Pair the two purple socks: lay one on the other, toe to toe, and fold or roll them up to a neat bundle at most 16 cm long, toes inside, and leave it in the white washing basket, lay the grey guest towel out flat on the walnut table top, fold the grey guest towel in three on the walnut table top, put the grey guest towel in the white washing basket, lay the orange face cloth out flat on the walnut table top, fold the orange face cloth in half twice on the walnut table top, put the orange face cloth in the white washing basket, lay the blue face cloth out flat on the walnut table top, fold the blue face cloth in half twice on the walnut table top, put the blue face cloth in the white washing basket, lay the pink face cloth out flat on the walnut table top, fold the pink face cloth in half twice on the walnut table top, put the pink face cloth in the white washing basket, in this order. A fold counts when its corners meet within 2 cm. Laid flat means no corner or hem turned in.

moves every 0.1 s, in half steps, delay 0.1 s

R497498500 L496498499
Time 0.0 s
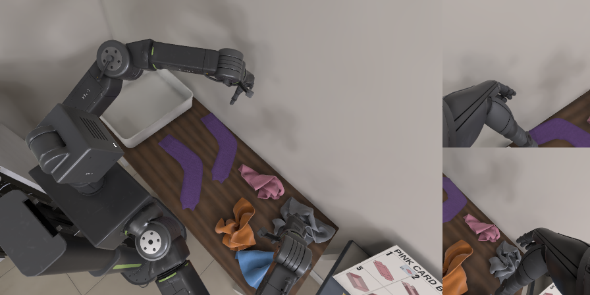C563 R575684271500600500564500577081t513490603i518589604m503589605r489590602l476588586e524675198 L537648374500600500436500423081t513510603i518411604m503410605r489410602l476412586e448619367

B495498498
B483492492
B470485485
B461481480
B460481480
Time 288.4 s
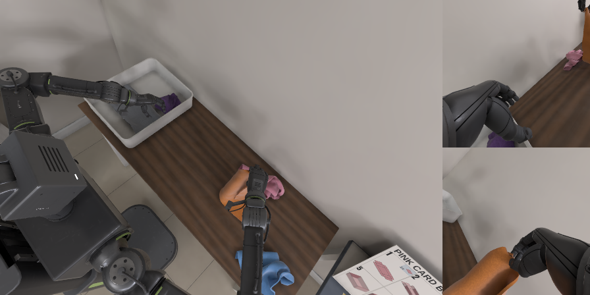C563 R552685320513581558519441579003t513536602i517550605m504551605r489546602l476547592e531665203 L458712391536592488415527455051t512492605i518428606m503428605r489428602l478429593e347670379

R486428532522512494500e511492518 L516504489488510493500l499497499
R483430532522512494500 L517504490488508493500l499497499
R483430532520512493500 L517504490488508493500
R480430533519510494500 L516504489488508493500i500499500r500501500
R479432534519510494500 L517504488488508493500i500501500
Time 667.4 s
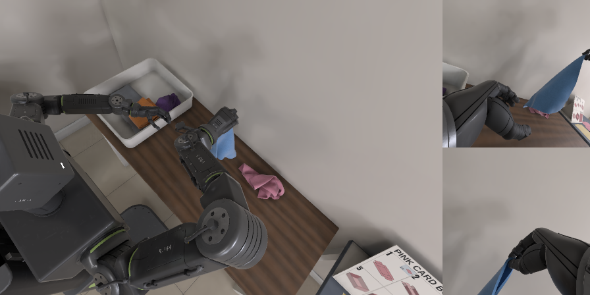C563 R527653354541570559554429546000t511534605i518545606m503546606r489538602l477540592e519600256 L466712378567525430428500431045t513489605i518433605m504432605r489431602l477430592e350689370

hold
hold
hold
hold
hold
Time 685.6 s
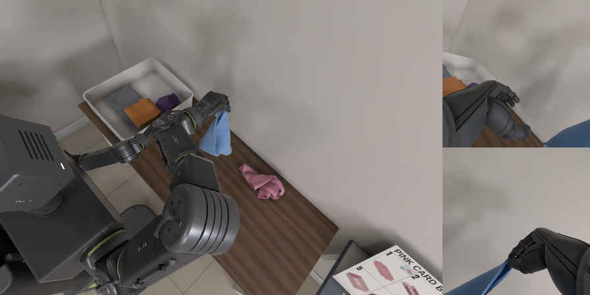C563 R519641354558569543536431562000t511535605i518544606m503546606r489538602l477540592e508591258 L477704369596524512513500401045t513489605i518433605m504432605r489431602l476430592e371726331

R496510492503468520500t503516493i499490496 L502510527500518500500
R498510493501470518500 L503510525500518500500
R498510493498470519500 L505508524500518500500
R496510495498470519500t502514495i498493497m500494497 L505508524500520500500
R496510495498470519500t503516494i498492497 L506508522500520500500e476462565
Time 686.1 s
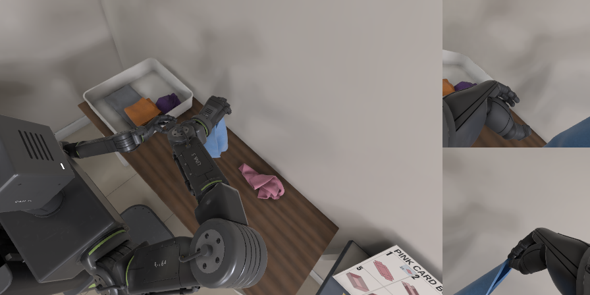C563 R518644353536576554530436570000t511534605i519543606m503545606r489538602l477540592e519598247 L478706374597524498498500400045t513489605i518433605m504432605r489431602l476430592e365721343

R496508495498472519500t503517494 L504508521500520500500e475450579
R498508493498472519500 L507506518500520500500e477436590
R498508493498472519500 L507506518500520500500e479428594
R496508495497472518500t503515494 L508506516500520500500e486426588
R496508495494472518500t503517493i498490496m501493497 L508508516500520500500e490430576
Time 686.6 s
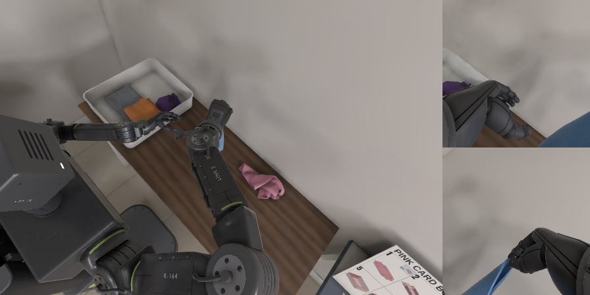C563 R517647353513581558523441578000t511535605i518544606m503545606r489538602l477540592e525604240 L480708378596524483483500401045t513489605i518433605m504432605r489431602l476430592e360708361

R496508495494472518500t503515494i498491497 L508506516502522501500e496436562
R496506495491472518500t503517493i499491496 L506506515502522501500e499442552
R494508495491472518500t503512495i500493497m500495497 L508506513500522500500e502448544
R494506495488474519500t503514495i499492497m500494497 L506506515499522502500e504454538
R495506496488476516500t502513495i499493497m500494497 L505504514499522502500e506460532
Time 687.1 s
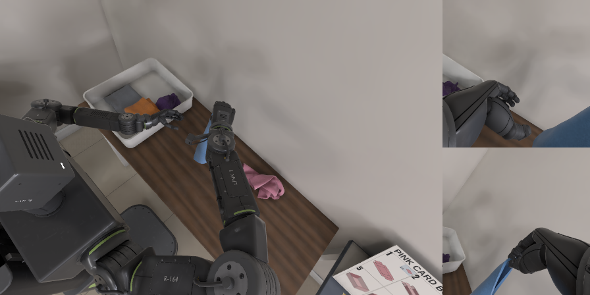C563 R515649352490585552513450586000t511534605i518543606m503545606r489538602l477540592e523603238 L482710381592524468467500406045t513489605i518433605m504432605r489431602l476430592e360695372

R497500498489478514500t503514495i499492497e474472521 L506504512500520500500e506470525
R495502496489478514500t503517494i499491496m501493497 L506504509500520500500
R496508495484478515500t503517493i498490496e502500521 L507504510500520500500
R498510493481476516500t502513496i498493498m501494498e503504525 L510504510500522500500
R496510495479474514500t502508497i499495498m500495498e505506529 L512504511500524500500
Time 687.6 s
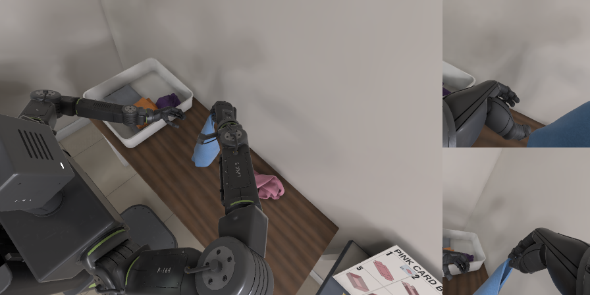C563 R514650351473588540504459591000t511535605i518544606m503545606r489538602l477540592e520599242 L484711383586524455453500412045t513489605i518433605m504432605r489431602l477430592e362690377

R494508495479474514500e507510533 L509504512500524500500
R492506497476476515500t502509497e509514537 L509502512500524500500
R492506497475476513500i499494498e513516540 L507504510500526500500
R492506497475476513500e513520542 L508502509500526500500e526498509
R492506497474476511500e513522545 L508502509500526500500e526508505
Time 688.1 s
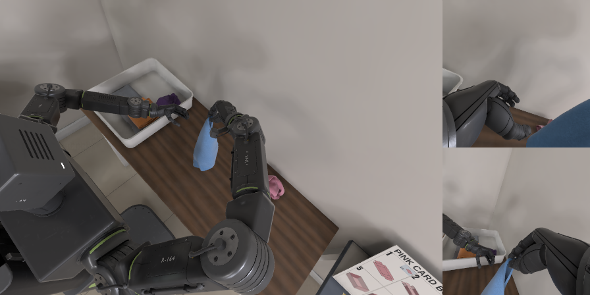C563 R512652350458589517489476597000t511534605i518544606m503544606r489538602l477540592e522602250 L486712385576523439437500422045t513489605i518433605m504432605r489431602l477430592e367686381

R492506497474476511500e511524548 L510504507502526501500e529516502
R492506497473476509500e510524550 L510504507500526500500e533518500
R491506496471478508500e507526553 L510502507500526500500e536522499
R490506497471478505500e506528555 L510502507500526500500e540522497
R490506497472478504500e502526554 L508502506500526500500e542522497
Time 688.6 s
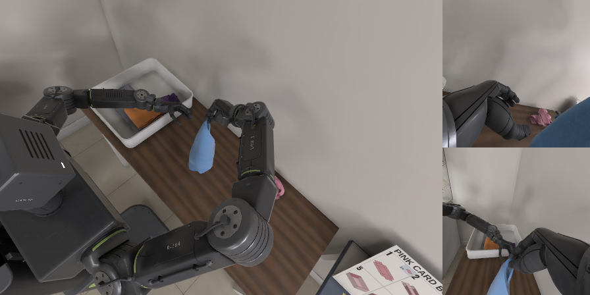C563 R510654349451587490473496596000t511534605i518544606m503544606r489538602l477540592e524607260 L488713387562523425423500437045t513489605i518433605m504432605r489431602l476430592e373691381

R492506497475482503500 L508500503500522500500e538520496
R492504497482486501500 L504500501500516500500e532518497
R495502496489492502500 L503498500500510500500
R495500496494496501500
hold
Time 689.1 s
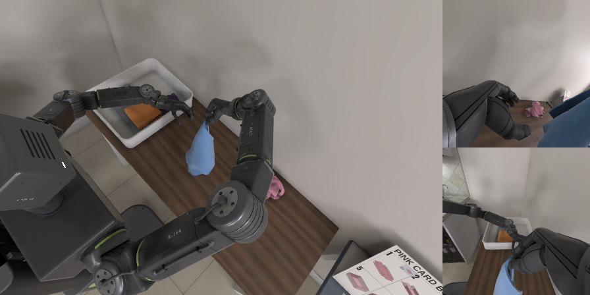C563 R509655349452583473463508593000t511534605i518544606m503544606r489538602l477540592e523609267 L488713388552523418415500447045t513489605i518433605m504432605r489431602l476430592e379694380

hold
hold
hold
hold
hold
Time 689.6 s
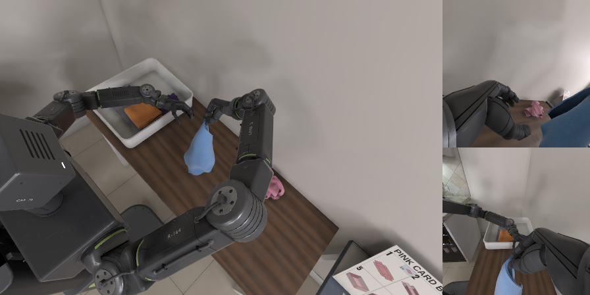C563 R509655349452583473463509593000t511534605i518544606m503544606r489538602l477540592e523609268 L489713388552523418415500447045t513489605i518433605m504432605r489431602l476430592e379694380

hold
hold
hold
hold
hold
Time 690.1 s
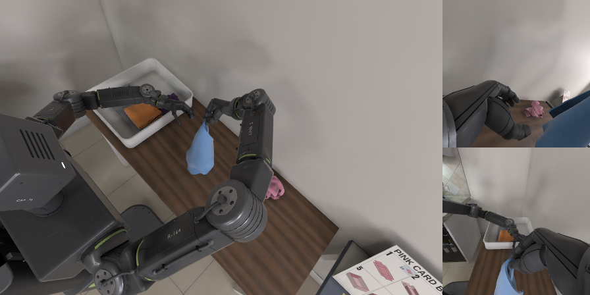C563 R509655349452583473463509593000t511534605i518544606m503544606r489538602l477540592e523609268 L489713388552523418416500447045t513489605i518433605m504432605r489431602l477430592e379694380

hold
hold
hold
hold
hold
